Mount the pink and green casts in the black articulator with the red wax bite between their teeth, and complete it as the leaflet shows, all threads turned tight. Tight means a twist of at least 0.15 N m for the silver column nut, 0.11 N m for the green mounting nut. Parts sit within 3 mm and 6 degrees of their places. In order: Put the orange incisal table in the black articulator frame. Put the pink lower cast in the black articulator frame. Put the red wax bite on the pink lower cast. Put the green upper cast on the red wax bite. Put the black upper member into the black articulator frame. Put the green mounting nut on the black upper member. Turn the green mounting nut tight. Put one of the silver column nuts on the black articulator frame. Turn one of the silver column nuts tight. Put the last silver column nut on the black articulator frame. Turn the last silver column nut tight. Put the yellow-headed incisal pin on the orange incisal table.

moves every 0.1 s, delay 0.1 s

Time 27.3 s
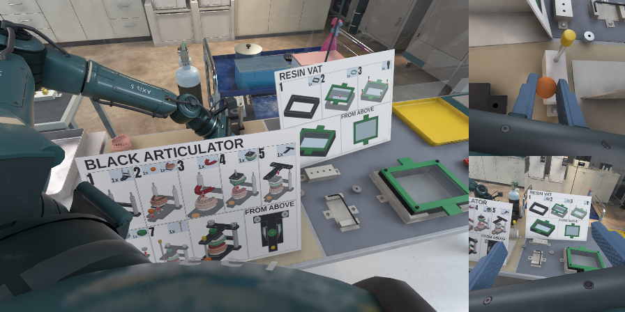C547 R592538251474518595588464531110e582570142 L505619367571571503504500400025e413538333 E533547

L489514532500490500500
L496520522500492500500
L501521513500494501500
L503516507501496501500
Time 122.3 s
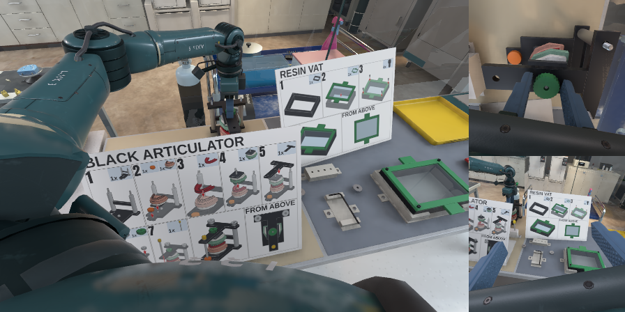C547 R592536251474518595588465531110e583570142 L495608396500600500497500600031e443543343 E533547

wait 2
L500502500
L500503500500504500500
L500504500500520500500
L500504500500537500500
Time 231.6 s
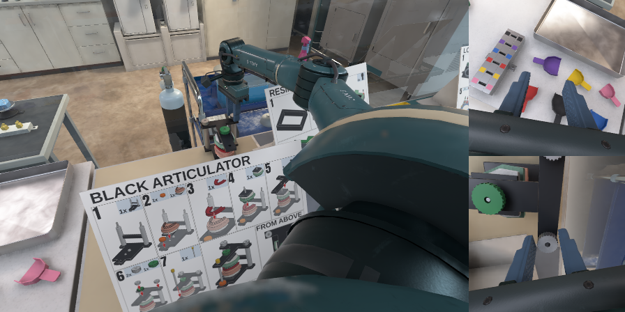C543 R497609416501600501430500572030e539550354 L338572242461571558583500556043e396540145 E451543

R500500500500448500500
R500500501499449500500
R499500501499449500500
R499500500500449500500
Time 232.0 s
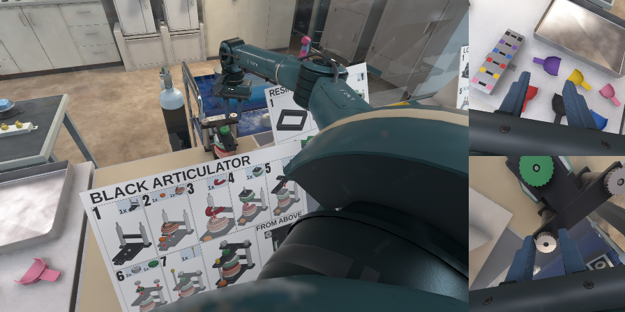C543 R497609416501600500400501503030e538550354 L338572242461571558583500556043e396540145 E451543

R500500499500462500500
R500500500500482500500
hold
R500500500500500500488
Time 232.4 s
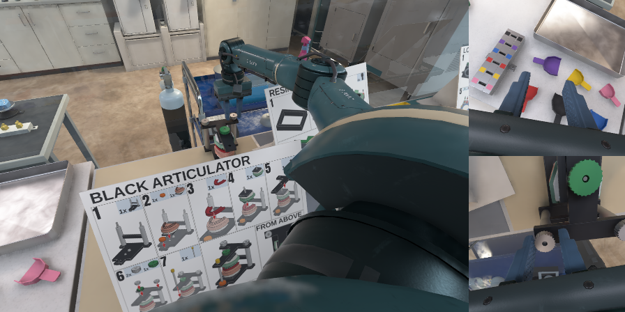C543 R497609416501600500408501460030e539550354 L338572242461571558583500556043e396540145 E451543

hold
hold
R498500499500500500500
hold
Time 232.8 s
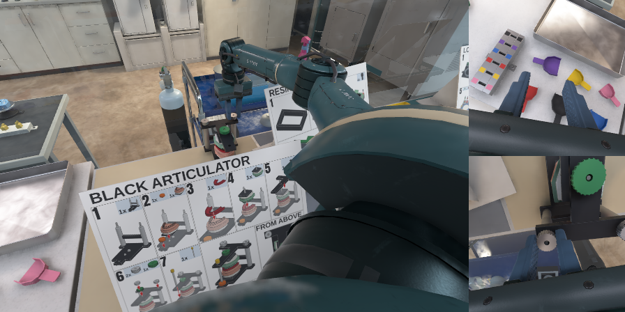C543 R497609416501600500408501460024e539550354 L338572242461571558583500556043e396540144 E451543

R498500499500513500500
R498500499500534500500
R498500499500547500500
R498500499500551500500
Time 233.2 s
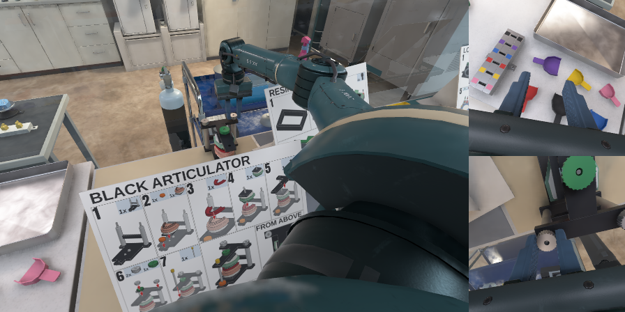C543 R497609416501600500400501491023e539550354 L338572242461571558583500556043e396540144 E451543

R498500499500552500500
R498500499500553500500
R499500499500552500500
R499500499500552500500
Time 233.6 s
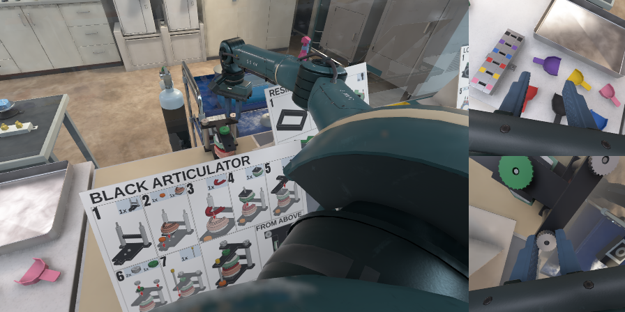C543 R497609416501600500422501562023e539550354 L338572242461571558583500556043e396540144 E451543

R499500498500552500500
R498500498500552500500
R499500498500552500500
R499500498500552500500
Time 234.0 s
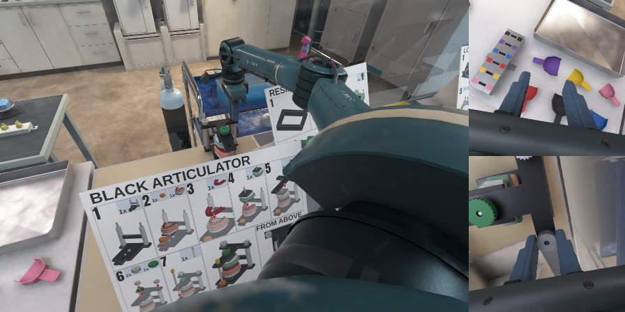C543 R497609416501600501486500599023e539551354 L338572242461571558583500556043e396540144 E451543

R499500498500553500500
R499500498500553500500
R499500498500552500500
R499501498500552500500
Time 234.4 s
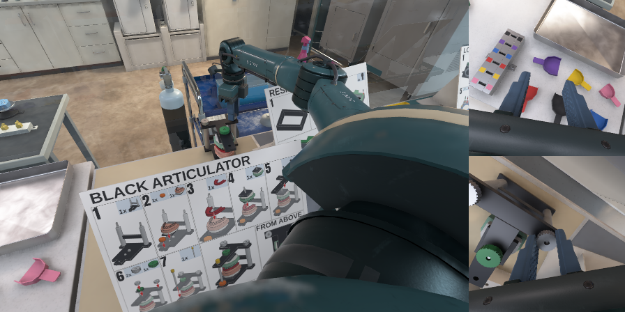C543 R497609416501600501559499581023e539551354 L338572242461571558583500556043e396540144 E451543

R499501498500552500500
R498500498500553500500
R498500498500552500500
R498501498500552500500
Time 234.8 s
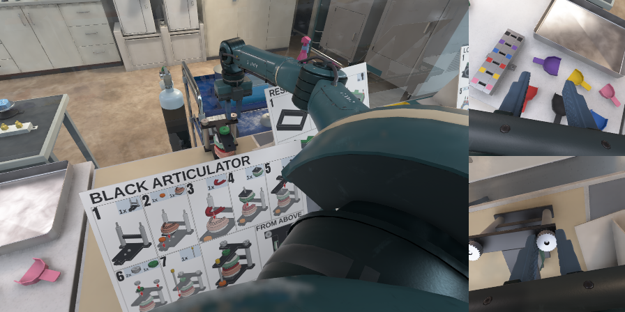C543 R497609416501600501599499517023e539552353 L338572242461571558583500556043e396540144 E451543

R498501498499552500500e498498500
R498501498499552500500
R498501498500552500500
R498500498500553500500
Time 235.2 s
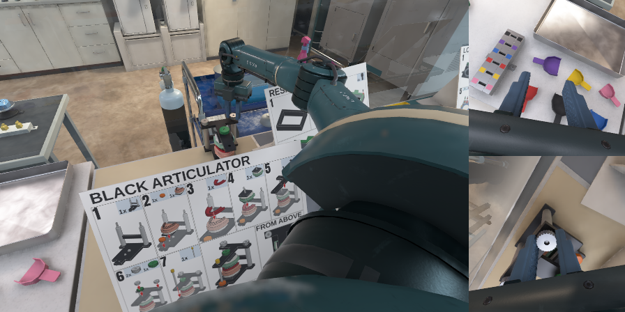C543 R497609416501600501583499444023e539551354 L338572242461571558583500556043e396540144 E451543

R498500498499552500500
R498501498499552501500
R498501498500539501500
R498500498500518500500
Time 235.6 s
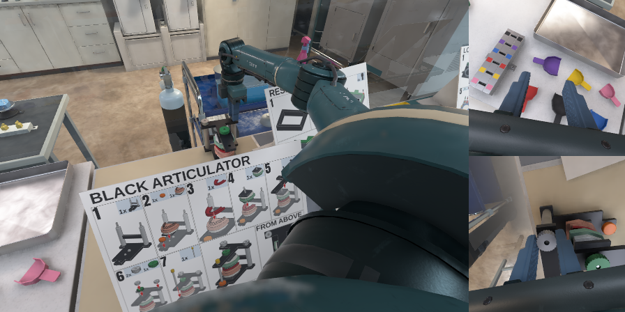C543 R497609416501600501523501403023e539552354 L338572242461571558583500556043e396540144 E451543

R498500498499505500500
hold
hold
R500500500500500500500
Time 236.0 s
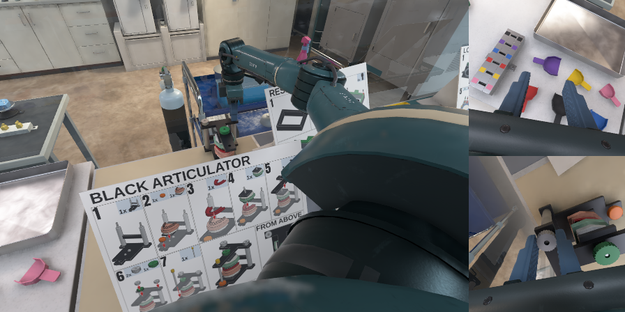C543 R497609416501600501515500401023e539552354 L338572242461571558583500556043e396540144 E451543

hold
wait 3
R499499499500500500510
R499499499500500500507
hold
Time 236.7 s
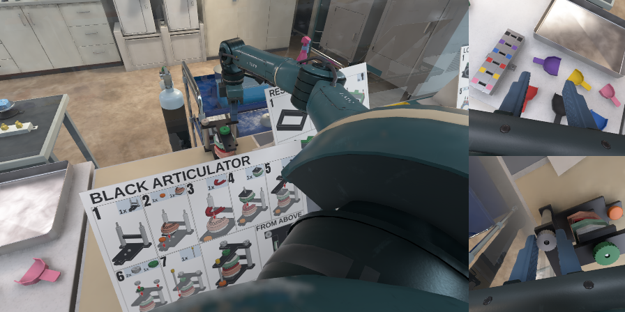C543 R497609416501600501515500401030e539552354 L338572242461571558583500556043e396540144 E451543

hold
R500501500500491500500
R499501499499471501500
R499501499499455500500
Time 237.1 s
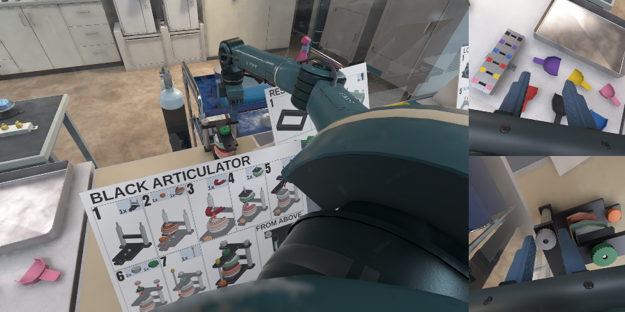C543 R497609416501600500534500406030e539552354 L338572242461571558583500556043e396540145 E451543

R499500499500450500500
R500500500500449500500
R501500500500448500500
R501500500500448500500
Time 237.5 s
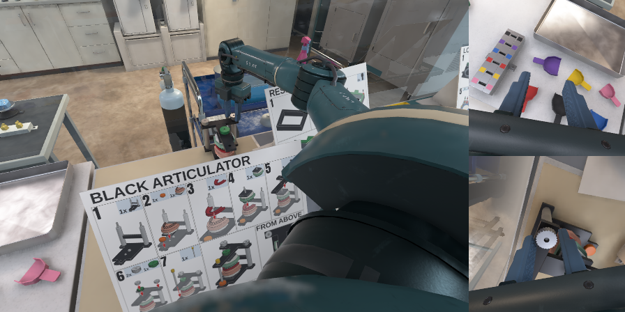C543 R497610415501600500589499455030e539551354 L338572242461571558583500556043e396540145 E451543

R501500500500449500500
R500500500500449500500
R500500500500449500500
R500499500499449500500
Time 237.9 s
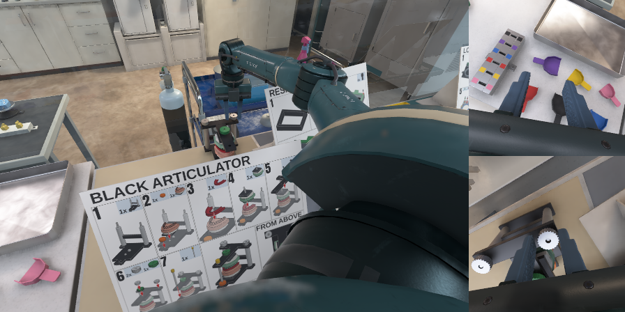C543 R497610415501600501596498529030e539551354 L338572242461571558583500556043e396540145 E451543

R500499500499449500500
R500500500500449501500
R500500501500449501500
R500501501500448500500
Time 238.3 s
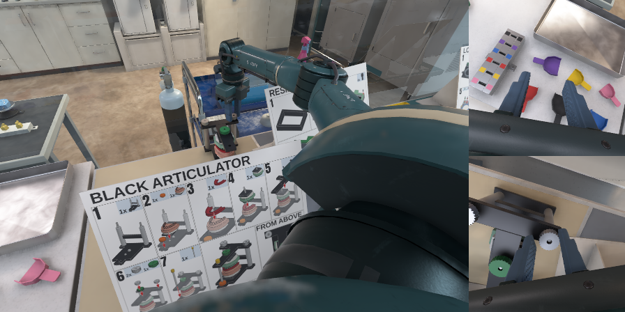C543 R497609416501600500549499587030e539551354 L338572242461571558583500556043e396540145 E451543

R500500500500448500500
R500500500500449500500
R500500501500449500500
R500500501500449500500
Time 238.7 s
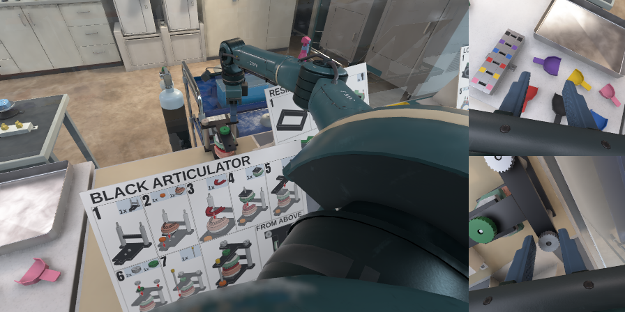C543 R497609416501600501475500597030e539550354 L338572242461571558583500556043e396540145 E451543

R500500500500449500500
R500500500500449500500
R500500500500448500500
R500500500499449500500
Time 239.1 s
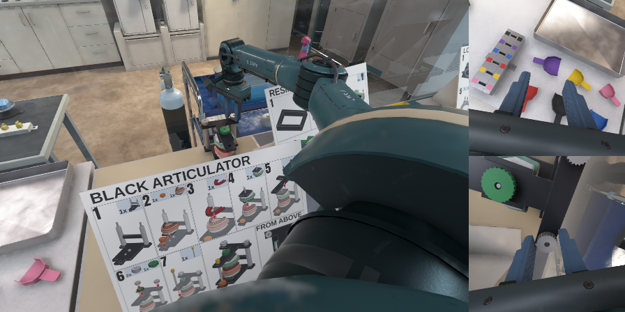C543 R497610416501600501415500553030e539550354 L338572242461571558583500556043e396540145 E451543

R500500500499449500500
R499500500500449500500
R499500500500449500500
R500500500500458500500
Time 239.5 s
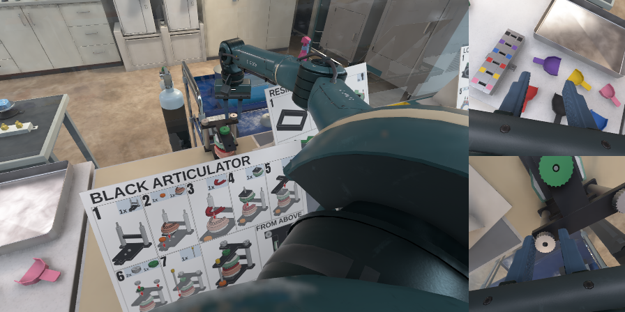C543 R497610416501600500402501479030e539550354 L338572242461571558583500556043e396540145 E451543

R500500500500478500500
hold
hold
R500500500500500500488
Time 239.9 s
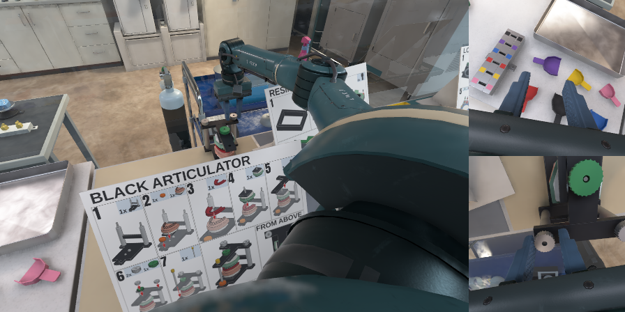C543 R497610416501600500408501461030e539550354 L338572242461571558583500556043e396540145 E451543

hold
hold
hold
R498500499500510500500
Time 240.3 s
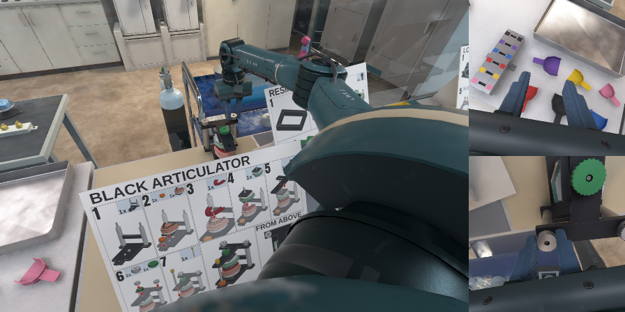C543 R497610416501600500408501461024e539550354 L338572242461571558583500556043e396540144 E451543

R498500499500530500500
R498500499500545500500
R498500499500551500500
R498500499500552500500
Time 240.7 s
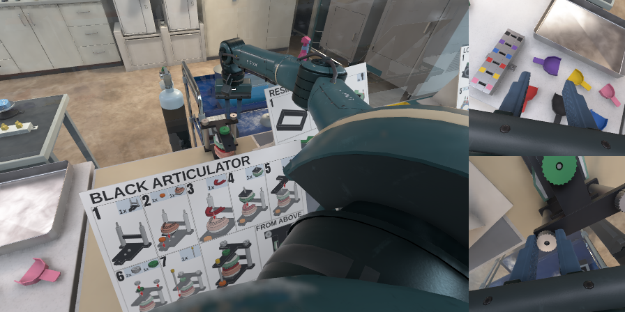C543 R497609416501600500401501516023e539550354 L338572242461571558583500556043e396540144 E451543

R499500499500552500500
R499500499500552500500
R499500499500552500500
R499500499500552500500
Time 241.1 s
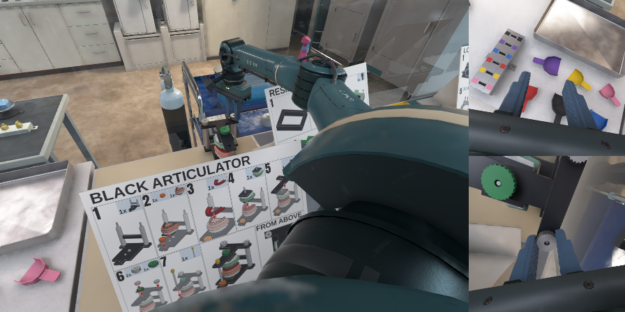C543 R497610416501600500440500580023e539550354 L338572242461571558583500556043e396540144 E451543

R499500499500552500500
R499500498500552500500
R499500498500552500500
R499500498500552500500
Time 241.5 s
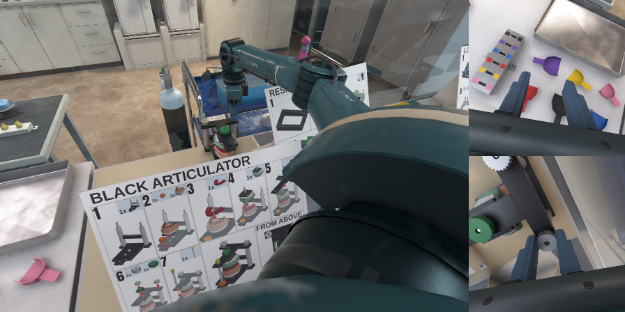C543 R497610416501600500512500599023e539551354 L338572242461571558583500556043e396540144 E451543

R499500498500552500500
R499500498500552500500
R499500498500552500500
R499500497500552500500
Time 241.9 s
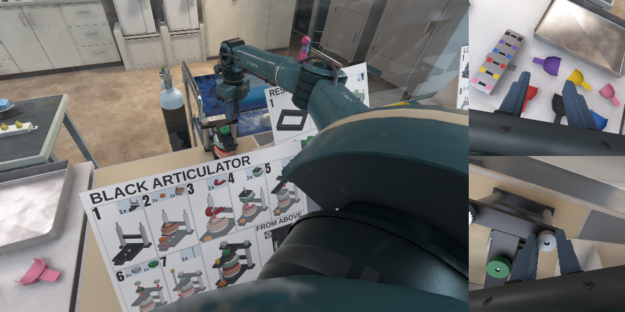C543 R497610416501600501578499563023e539551353 L338572242461571558583500556043e396540144 E451543

R499500497500552500500
R499501497499552500500
R499501498499552500500
R498500497499552500500
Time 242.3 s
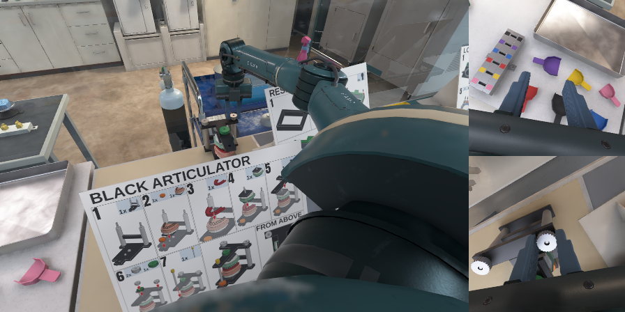C543 R497610416501600501600499492023e539552353 L338572242461571558583500556043e396540144 E451543

R498500497499552500500
R498501498499552500500
R498501498499552500500e498497500
R498500498500552500500
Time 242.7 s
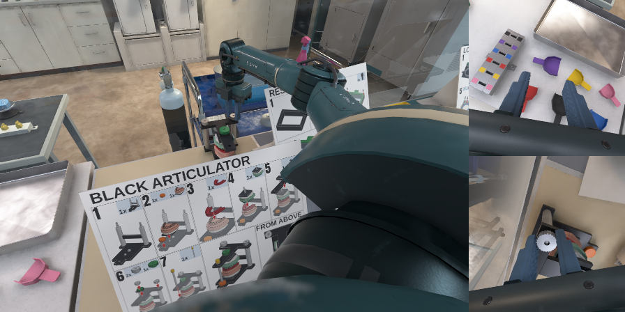C543 R497610416501600501566500425023e539552354 L338572242461571558583500556043e396540144 E451543

R497500498500552500500
R498501498499543501500
R498501498499523501500
hold
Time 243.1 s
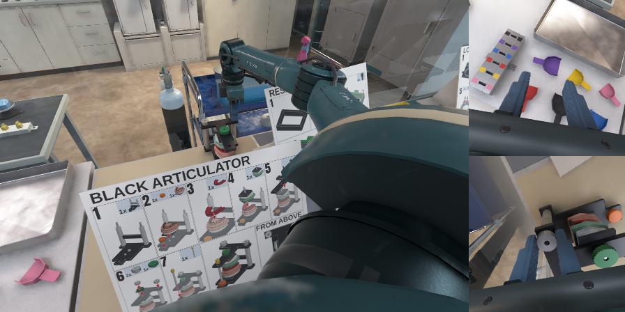C543 R497610416501600501514500401023e539552353 L338572242461571558583500556043e396540144 E451543

R497500498
hold
R500500500500500500500
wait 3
R499499499500500500510
R499499499500500500507
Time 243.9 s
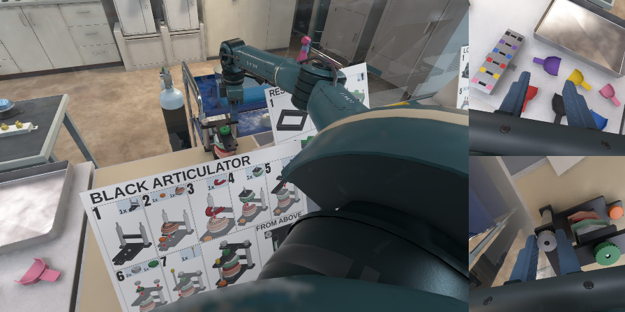C543 R497610416501600501514501401026e539552354 L338572242461571558583500556043e396540144 E451543

R500500500
hold
R500500500500494500500
R498500499499475500500
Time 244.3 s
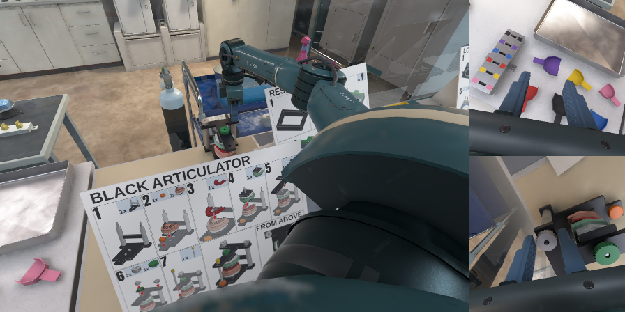C543 R497610416501600501517500402030e539552354 L338572242461571558583500556043e396540144 E451543

R498500498499457500500
R499501499500450500500
R500500500500448500500
R500500500500449500500
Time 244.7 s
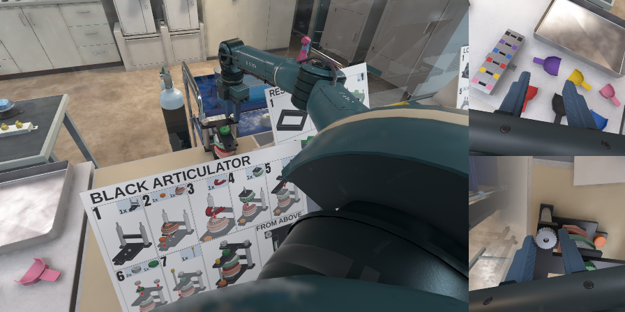C543 R497610416501600500576499435030e539551354 L338572242461571558583500556043e396540145 E451543

R500500500500449501500
R501500500500448500500
R501500500500448500500
R500500500500449500500
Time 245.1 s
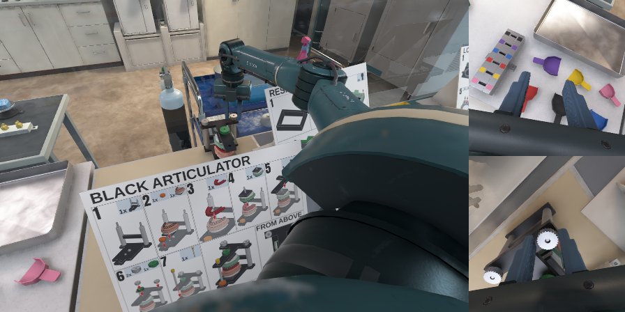C543 R497610416501600501600499506030e539551354 L338572242461571558583500556043e396540145 E451543

R500500500500449500500
R500500500500449500500
R500500500499449500500
R500500500499448500500
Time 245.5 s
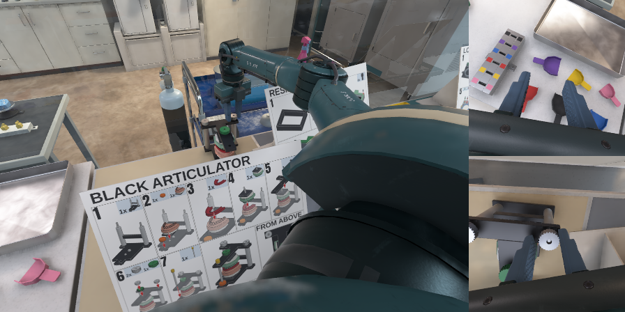C543 R497610416501600500568499573031e539551354 L338572242461571558583500556043e396540145 E451543

R500500500500448500500
R500500501500449500500
R500500501500449500500
R500500500500448500500
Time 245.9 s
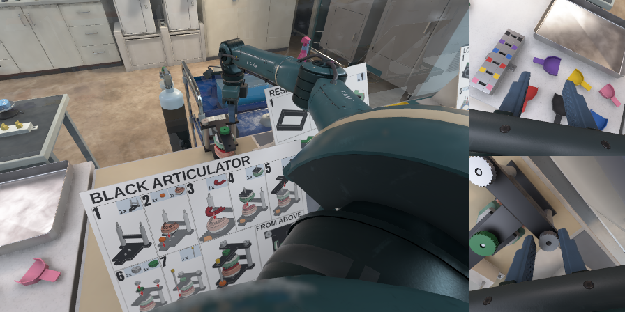C543 R497610416501600500498500600030e539550354 L338572242461571558583500556043e396540145 E451543

R500500500500449500500
R500500500499449500500
R500500500499448500500
R500500501500449500500
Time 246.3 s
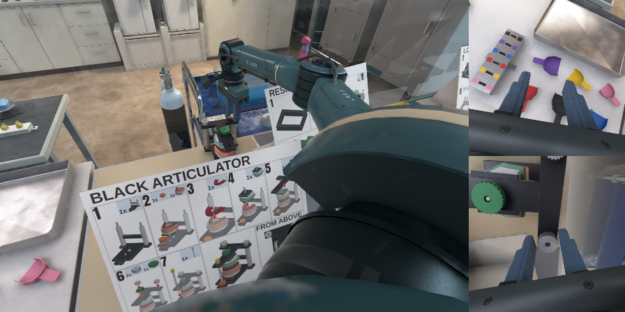C543 R497610416501600500429501570030e539550354 L338572242461571558583500556043e396540145 E451543

R500500501500449500500
R499500500499449500500
R499500500499449500500
R499500500500449500500
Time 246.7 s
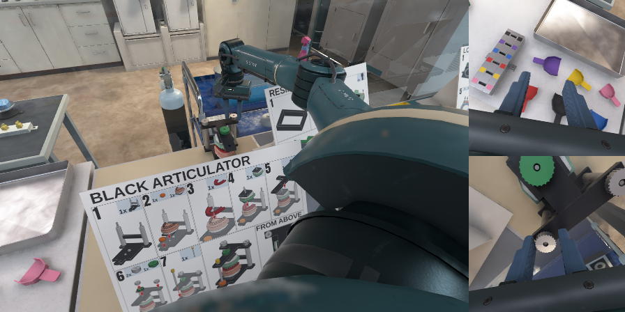C543 R497610416501600500400501502030e538550354 L338572242461571558583500556043e396540145 E451543

R500500500500455500500
R500499500500473500500
hold
R500500500
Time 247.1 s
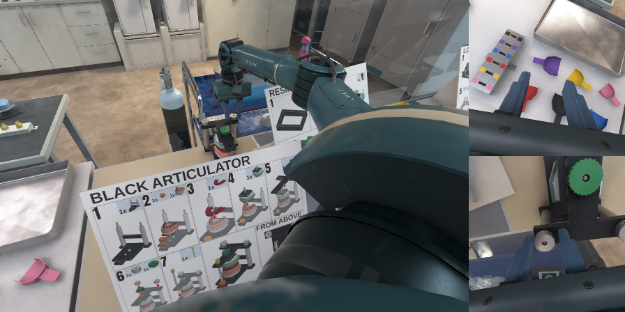C543 R497610416501600500408501460030e539550354 L338572242461571558583500556043e396540144 E451543

R500500500500500500488
hold
hold
hold
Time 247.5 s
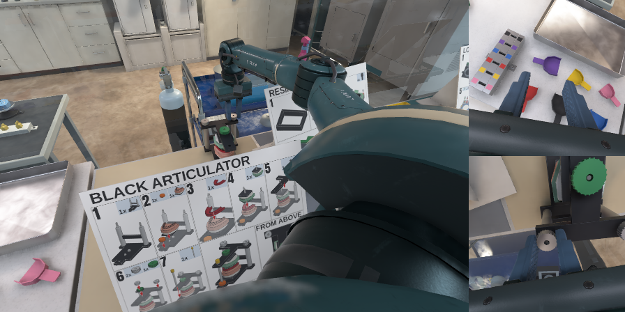C543 R497610416501600501408502460024e539550354 L338572242461571558583500556043e396540144 E451543

R498500499500507500500
R498500499500526501500
R498501499500543501500
R498500499500550500500
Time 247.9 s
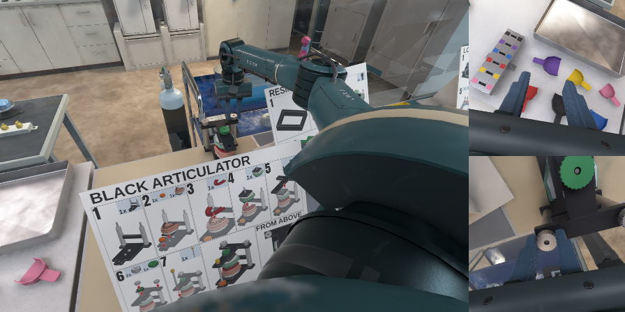C543 R497610416501600501400501494024e539550354 L338572242461571558583500556043e396540144 E451543

R498500499500552500500
R498500499500552501500
R498500499500552501500
R498500499500552500500
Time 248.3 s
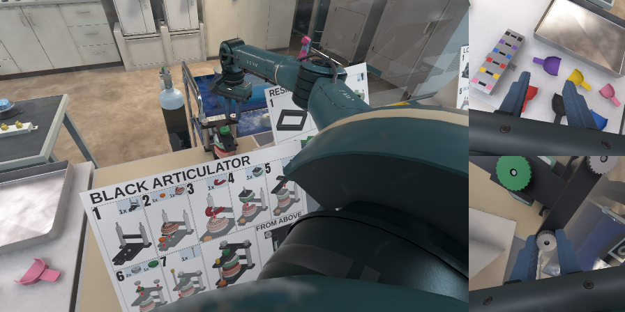C543 R497610416501600500424501564024e539550354 L338572242461571558583500556043e396540144 E451543

R499500499500552500500
R499500499500552500500
R499500498500552500500
R499500498500551500500
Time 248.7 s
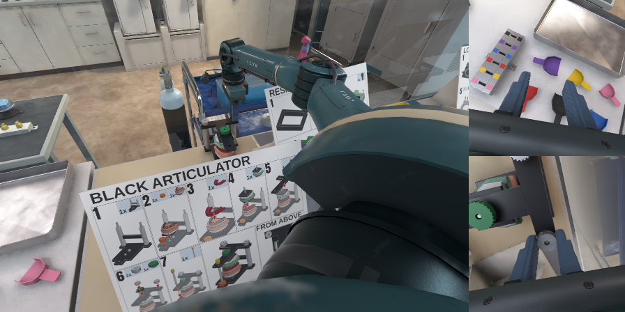C543 R497610416501600500490500599023e539551354 L338572242461571558583500556043e396540144 E451543

R499501498500551500500
R499501498500552500500
R499500498500552500500
R499500498500552500500
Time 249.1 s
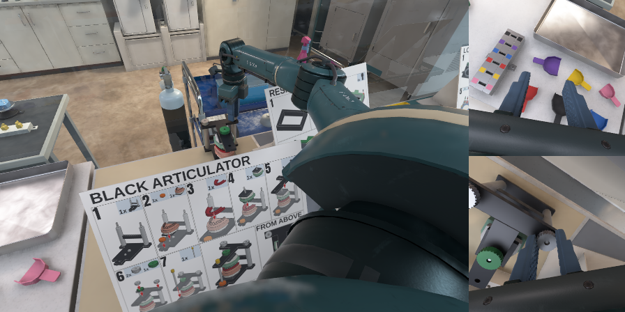C543 R497610416501600500561499579023e539551354 L338572242461571558583500556043e396540144 E451543

R498500498500552500500
R498501497500552500500
R498501497500552500500
R499501498500551500500
